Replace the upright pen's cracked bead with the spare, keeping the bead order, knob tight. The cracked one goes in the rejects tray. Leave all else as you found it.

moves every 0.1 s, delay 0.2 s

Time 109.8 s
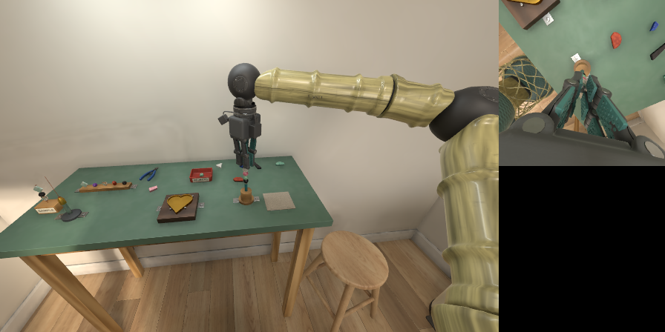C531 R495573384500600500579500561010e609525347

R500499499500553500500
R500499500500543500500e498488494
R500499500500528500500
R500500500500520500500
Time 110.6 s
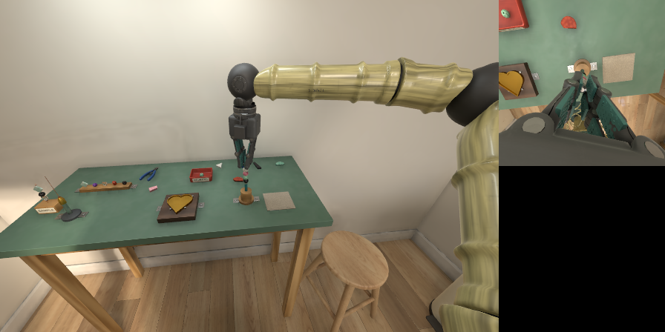C531 R495573384500600500593500464010e608516342

R500500499500542500500
R500500500500550500500
R500499500500553500500
R500499500500553500500
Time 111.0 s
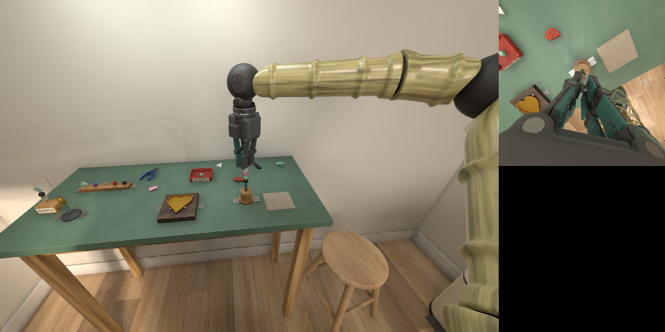C531 R495573383500600501559500419010e606509339

R500500499500553500500
R500500499500553500500
R499499500500553500500
R500499500500553500500
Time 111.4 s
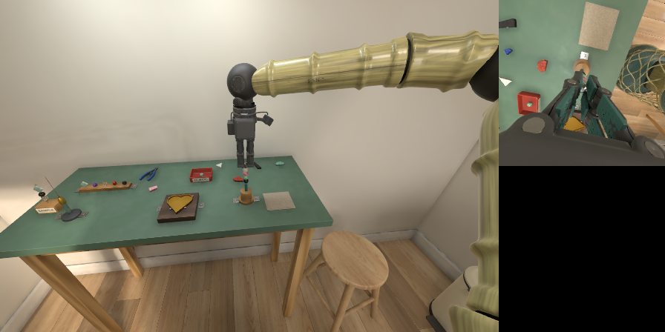C531 R495573383500600500483500401010e603500333

R500500500500553500500
R500500499500553500500
R500499499500553499500
R500499500500553499500
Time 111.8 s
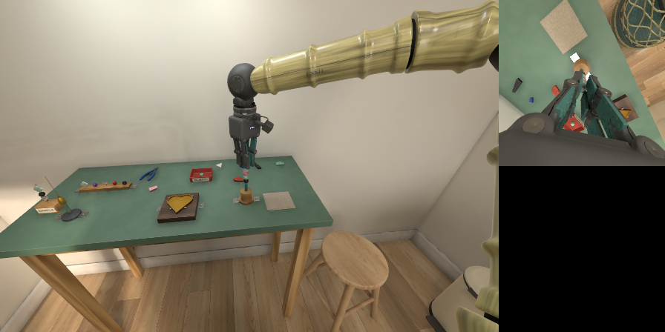C531 R495573383500600500417500444010e598490327

R499499500500553500500
R500499500500553500500
R500500499500552500500
R500500499500553499500
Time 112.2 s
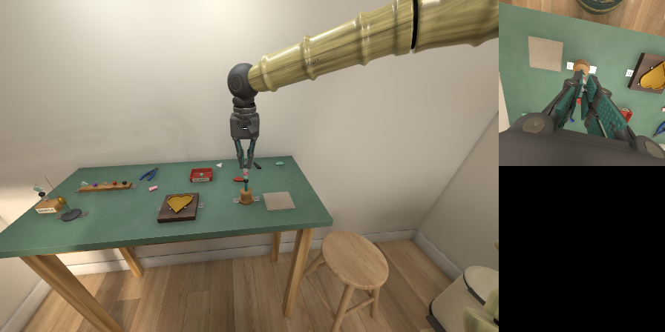C531 R495573383500600500402500520010e590480318

R500499499500553499500
R500499500500553499500
R500499500500553499500e462476474
R500499500500553499500
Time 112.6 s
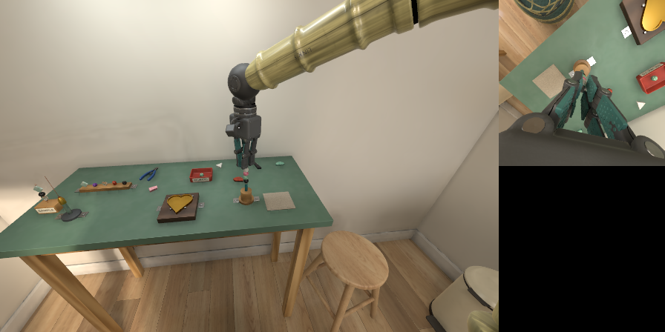C531 R495573383500600499446500584010e578470309

R499499499501552499500
R500499500501537499500
R500499500500516500500
R501499500500503500500
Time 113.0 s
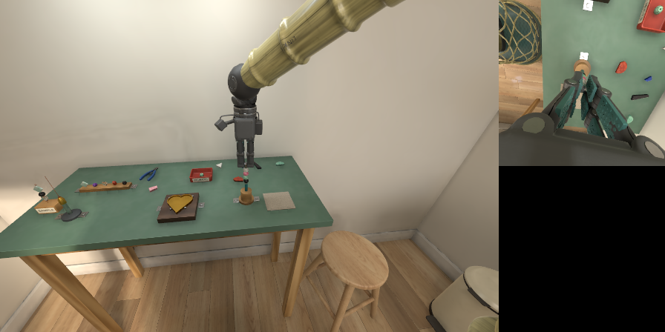C531 R495573383500600500514500599010e562462299

hold
hold
hold
R499500500500500500512
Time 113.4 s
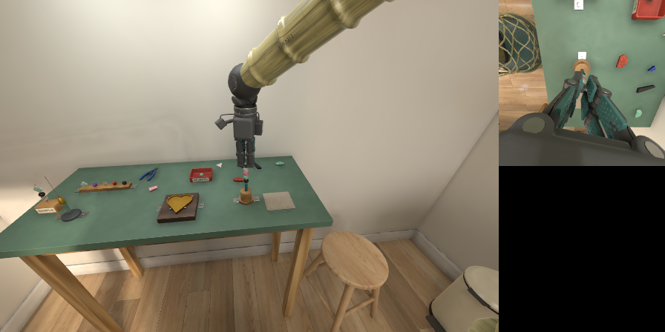C531 R495573383500600500517500599010e562461299

hold
hold
hold
R500500500500495500500
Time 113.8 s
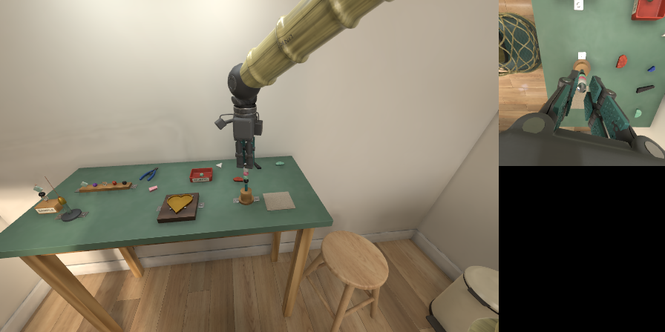C531 R495573383500600500517500599022e561461299

R500500499500475500500
R500500500500456500500
R501501501500448500500
R500500500499447500500e535521524
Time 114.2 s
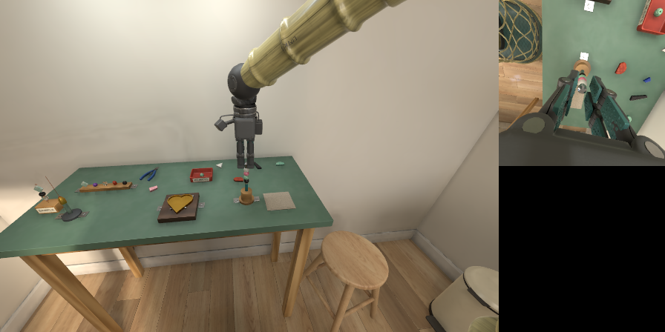C531 R495573383500600500482500598022e570465303

R499499499499447500500
R499500500500448500500
R500501500500448500500
R500500500500447500500
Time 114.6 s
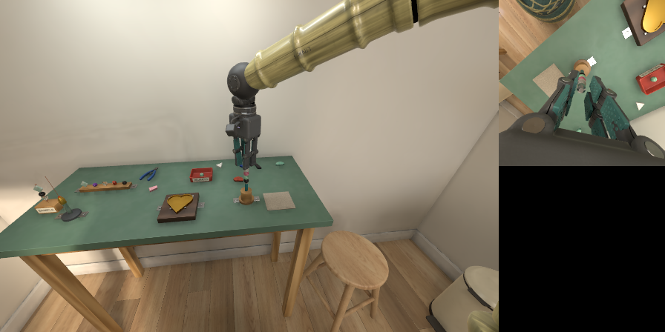C531 R495572383500600500417500556022e584474314

R499500500500447500500
R499500500499447500500
R499500500499447500500
R500500500500447500500
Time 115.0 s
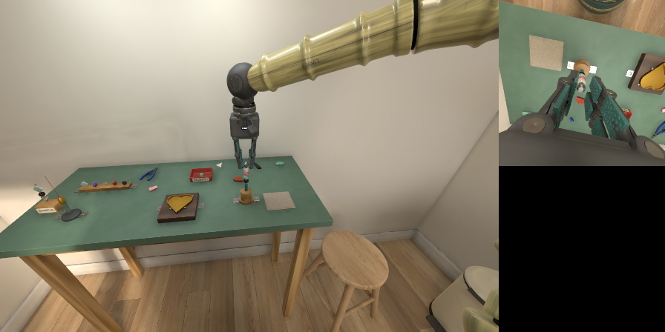C531 R495572383501600500402501479022e595486323

R500500499500447500500
R499500499499447500500
R499501500499447500500
R500501500500447500500
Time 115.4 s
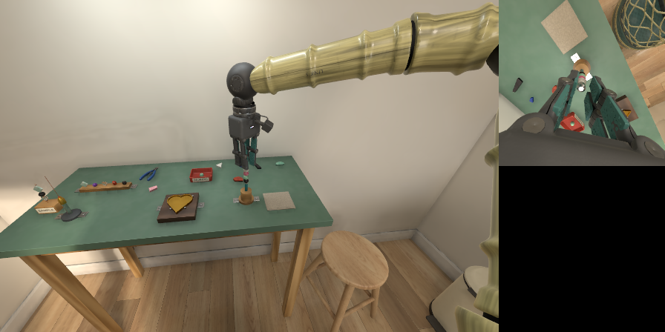C531 R495572383501600500446501416022e601497331

R500500500500447500500
R499500500500447500500
R499500500499447500500
R499500499499447500500
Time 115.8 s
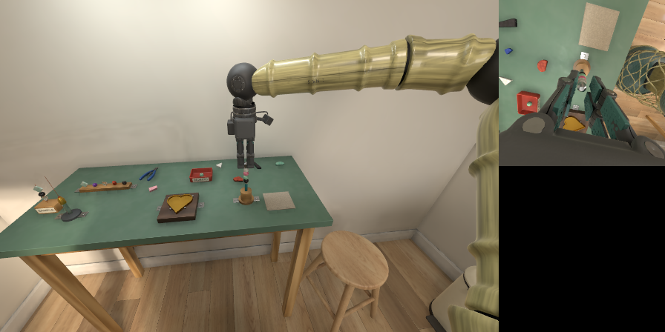C531 R495572384500600501523501403022e606507337

R500500499500447500500
R500500500500447500500
R499500500500447500500
R499500500500447500500
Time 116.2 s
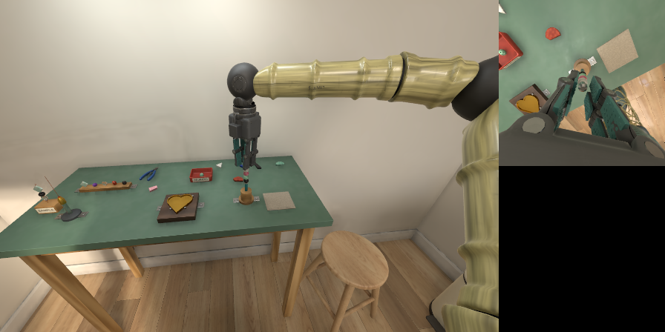C531 R495572383500600500586500449022e608515342

R499500499500447500500
R500500500500447499500
R500500500500447499500
R499500500500447500500
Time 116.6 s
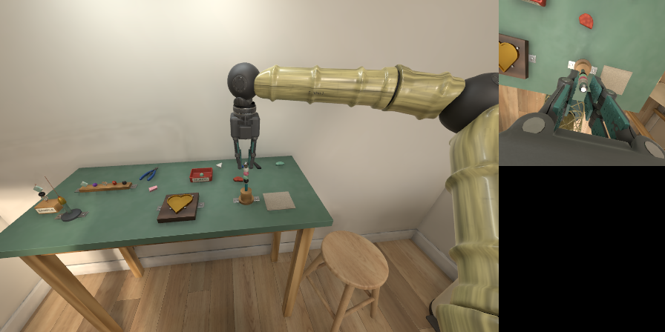C531 R495572383500600500597500526022e609523346

R499500500500447500500
R500500500500452500500
R500500500500471500500
hold
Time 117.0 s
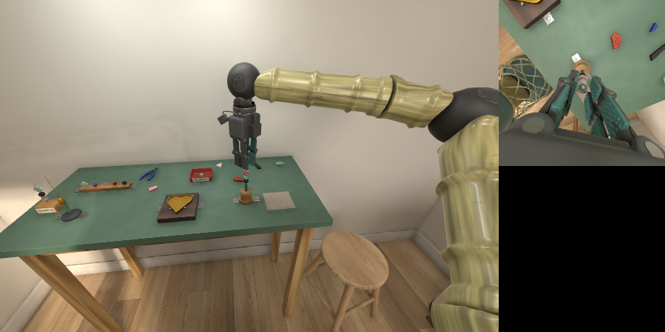C531 R495572383500600500552500586022e609529349

R499500499
R499500499500500499485
hold
hold
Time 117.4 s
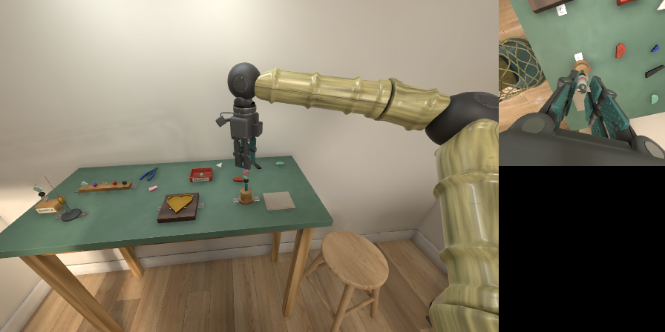C531 R495573383500600500544500590017e609530349

hold
R499500500500505500500
R499500500500521500500
R500500500500537501500
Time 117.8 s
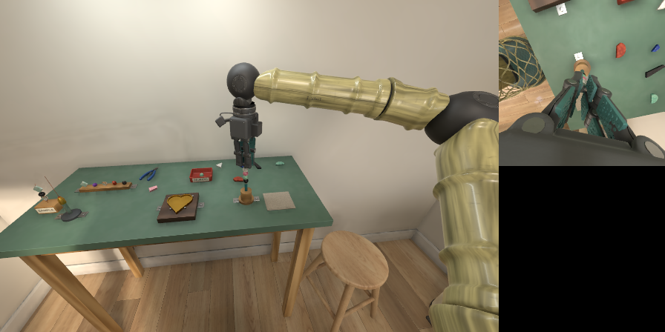C531 R495573383500600500546500589010e609529349

R500500500500545501500
R500500500500546500500
R499500500500546500500
R499500499500546500500e498487494
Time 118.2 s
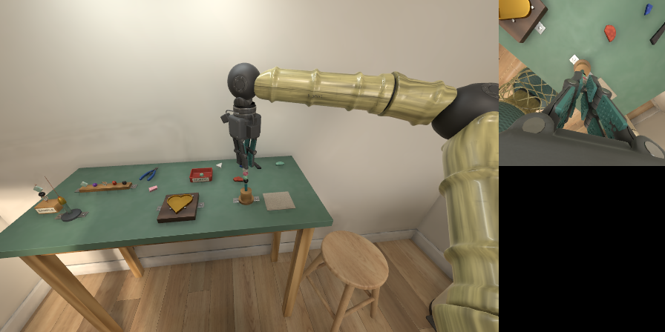C531 R495573383500600500589500545010e609524346

R500500499500546500500
R500500500500544500500
R499500500500537500500
R499500500500531500500
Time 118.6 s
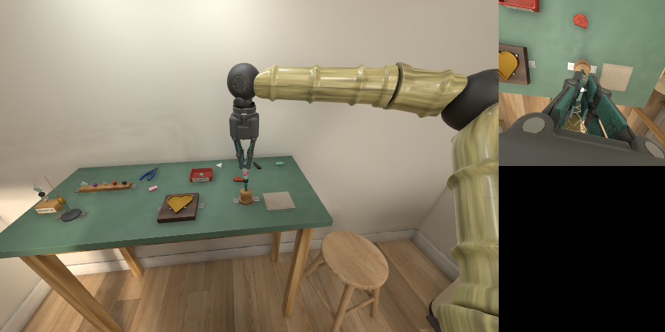C531 R495573383500600501598500479010e608518343

R499500500500528500500
R499500500500525500500
R499500500500519500500
R500500500500512500500
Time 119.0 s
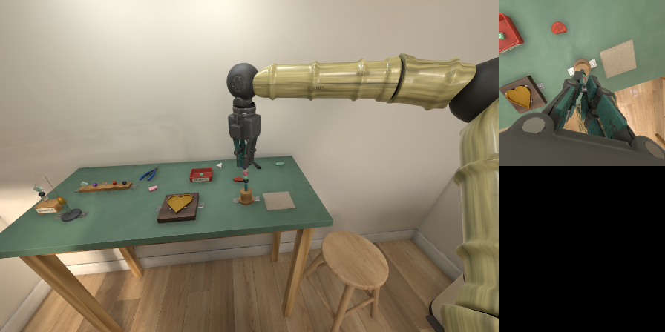C531 R495573384500600501580500440010e607513341

R500500499500509500500
R499500499500509500500
R499500500500510500500
R499500500500509500500
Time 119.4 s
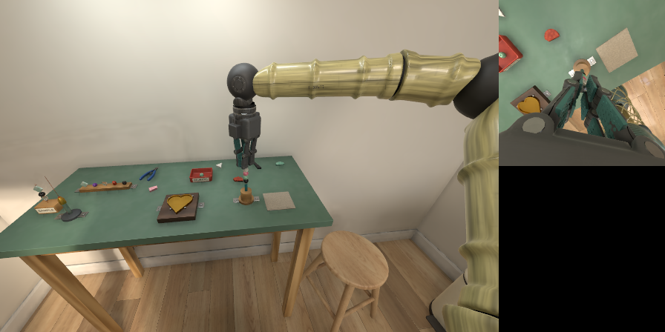C531 R495573383500600501570500428010e607511340

R499500500500509500500
R499500500500509500500
R499500500500509500500
R499500499500509500500
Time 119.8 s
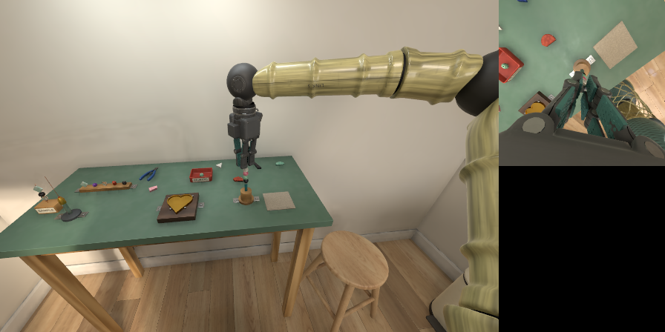C531 R495573383501600500559500419010e606510339

R499500500500497500500
hold
hold
hold
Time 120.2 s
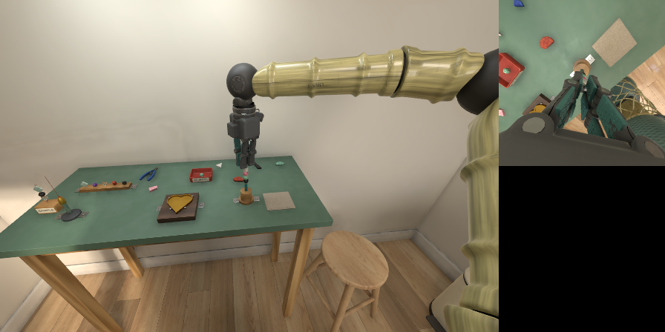C531 R495573384501600500559500419010e606510339

hold
R500500500500500500519
hold
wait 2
R500495499
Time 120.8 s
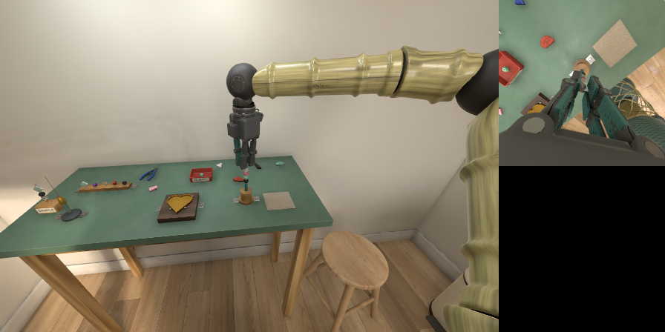C531 R495573384501600500559500419029e606510339

R500485499
R497475498500500500540
R493467495500500500540
R486467490500500500540
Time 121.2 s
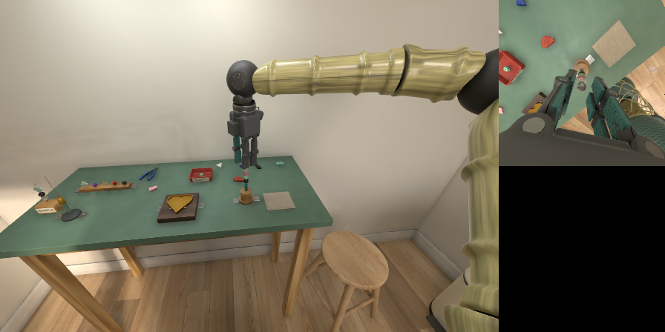C531 R495569383501600500559500419029e606508338

R477473484500500500540
R474480482500500500540
R478486485500500500531
R487492490
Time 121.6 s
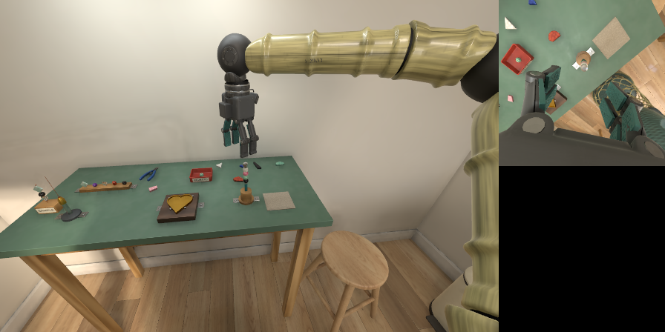C531 R488556378500600500559500419084e599501336

R494497495500500500500
hold
hold
hold
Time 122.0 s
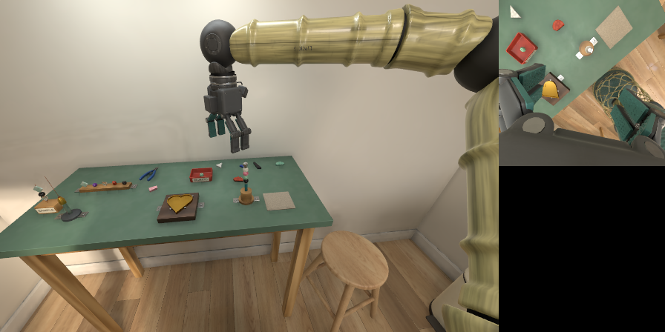C531 R483553375501600501559500419112e596499336

hold
hold
hold
hold
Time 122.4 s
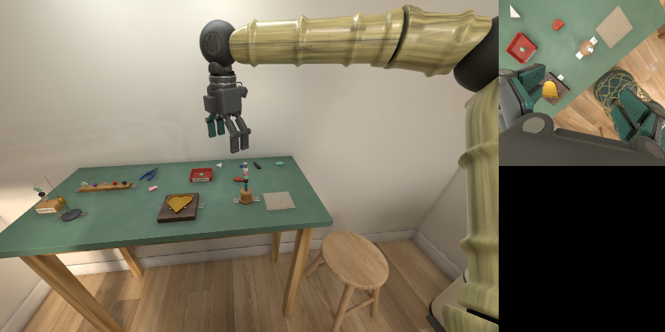C531 R483553375501600500559500419112e596499336

hold
hold
hold
hold
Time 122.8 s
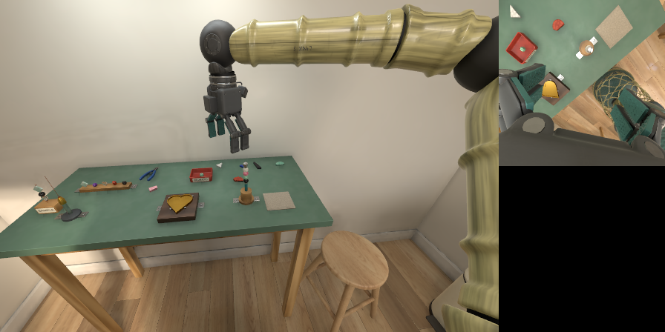C531 R483553375501600500559500419112e596499336

done
